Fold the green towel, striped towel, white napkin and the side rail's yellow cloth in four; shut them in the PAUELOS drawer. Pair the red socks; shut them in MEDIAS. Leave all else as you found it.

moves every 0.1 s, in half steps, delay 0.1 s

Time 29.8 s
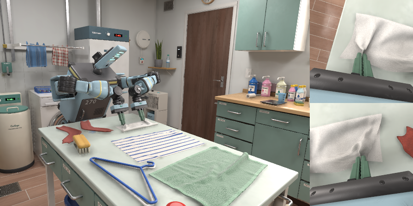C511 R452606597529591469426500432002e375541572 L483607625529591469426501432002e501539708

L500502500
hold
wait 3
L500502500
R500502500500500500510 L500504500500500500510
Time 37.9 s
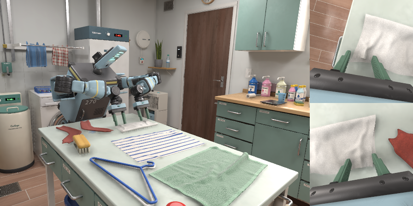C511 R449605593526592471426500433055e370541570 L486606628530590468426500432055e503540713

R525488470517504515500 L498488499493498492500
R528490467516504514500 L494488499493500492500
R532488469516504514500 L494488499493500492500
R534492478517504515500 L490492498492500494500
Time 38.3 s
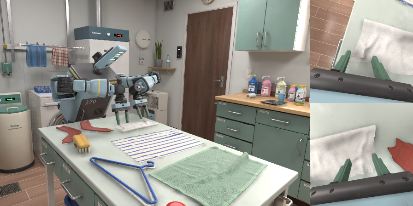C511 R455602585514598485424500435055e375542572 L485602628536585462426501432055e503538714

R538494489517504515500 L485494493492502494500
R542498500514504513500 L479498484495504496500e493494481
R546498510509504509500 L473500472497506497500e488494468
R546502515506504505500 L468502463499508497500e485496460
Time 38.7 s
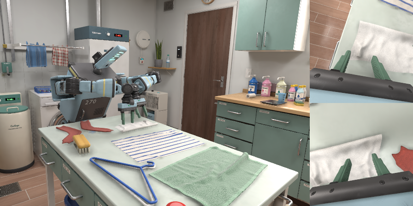C511 R463601584503600496422500438055e387544579 L482601626538582458425500433055e501538710

R544502514505502503500 L467502461500508500500
R542502513505502503500 L466502458500506500500
R542502513503502503500 L468502459498504499500
R544504514503502503500 L468504459498504499500
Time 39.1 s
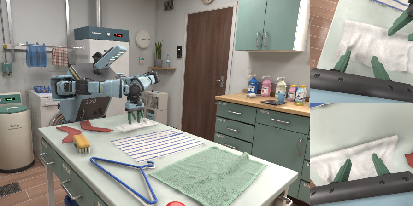C511 R473601587500600501421500439055e398546589 L475601617537582455422501437055e498538701

R542504515504502502500 L469504462500506500500
R534502513502502501500 L475504469e480498467
R523502508502502501500 L481504478498502499500
R512502503 L490500489
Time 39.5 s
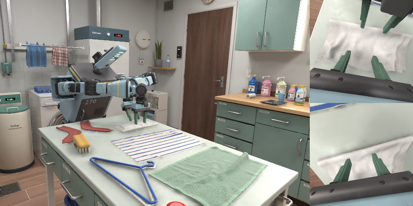C511 R480602589498600503420500440055e405548597 L469602610536582454420501439055e495539695

L497500497
hold
R500500500
hold
R500502500 L500502500
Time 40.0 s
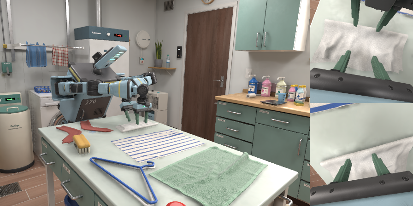C511 R482602590498600504420500441055e407549600 L468602609536581454420501440055e494539693

R500508500 L500506500
R498514499 L500510500500502500500
R498516499498500499500 L500512500
R499516497 L500514500
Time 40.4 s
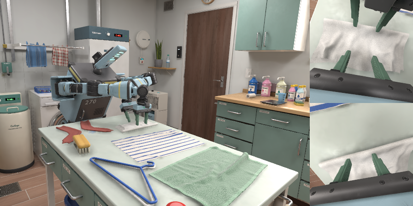C511 R481605590498600503420500440055e407550599 L468604609535581453420501440055e494540693

R499514497 L500514500499500502500
R499512497 L500510500
R500510500 L500506500
hold
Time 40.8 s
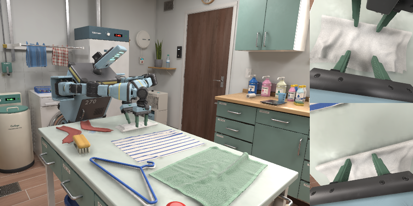C511 R481607589498600503420500441055e406551598 L468606609535581453420500440055e494541693

hold
hold
R500502500 L500502500
R499504502 L500504500
R497508501 L501506498
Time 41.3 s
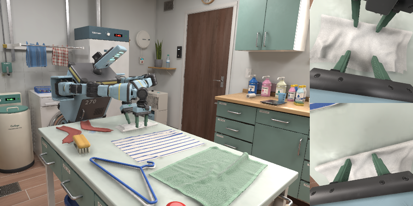C511 R481608590498600503420500440055e406551598 L468607609535581453420500440055e494542693

R497508501 L501508498
R499508502 L501508498
R499508502 L501506498
R499508502 L501508498
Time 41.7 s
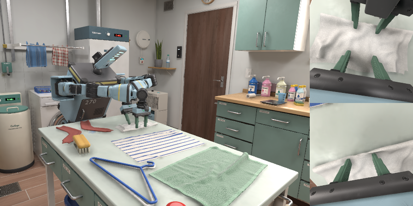C511 R481609590498600503420500441055e406552597 L468608608535581453420499440055e494543693

R499510502
R499508502500500500493 L502508501502500501492
hold
R500508500 L502508501503500499500
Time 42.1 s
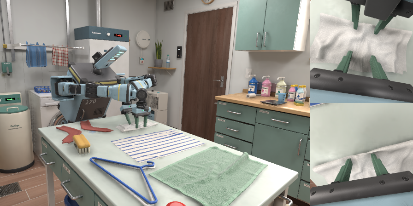C511 R481609590499600502420500441048e405552597 L468608608534581452420499441047e494543693

hold
R500508500501500503494 L504508502503500499495
hold
hold
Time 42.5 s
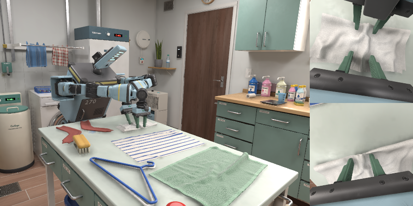C511 R481609590498600502420500441042e406552597 L468608608534581452419499441042e494543693

R500510500
R500510500500500500494 L502510501503500499493
hold
L504508502
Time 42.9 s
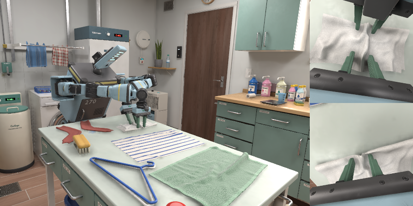C511 R481609590499600502420500441036e405552597 L468608608534581452419499441035e494543693

R499508497
R499508497501500503494 L504510502502500501494
hold
R500510500 L504508502
hold
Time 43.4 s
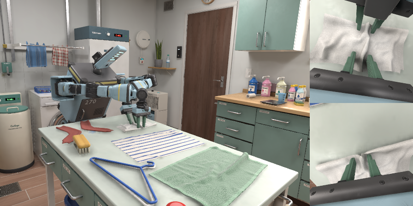C511 R481609590498600502420500441030e406552597 L468608608534581452419499441030e495543693

R500510500500500500493 L504510502503498499494
R500508500
L502508501
hold
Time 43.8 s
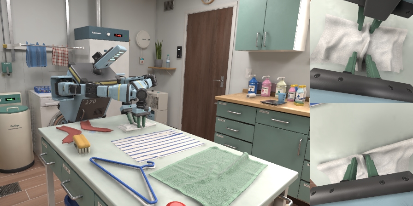C511 R481609590499600502420500441024e405552597 L468608608534581452420499441024e494543693

R500510500501500503495 L504510502503500499494
hold
hold
L502508501
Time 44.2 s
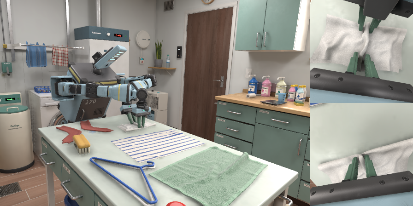C511 R481609590498600502420500441019e406552597 L468608608535580452419499441018e494543693

R499508497500500500493 L502510501502500501493
hold
L504508502
R500510500
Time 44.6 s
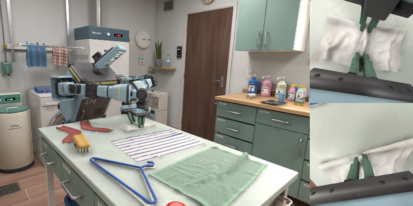C511 R481609590499600502420500440012e405552597 L468608608534580452419499441011e494543693

R500510500501500503494 L504510502503500499494
R501510498501500503494 L504510502503500499494
hold
hold
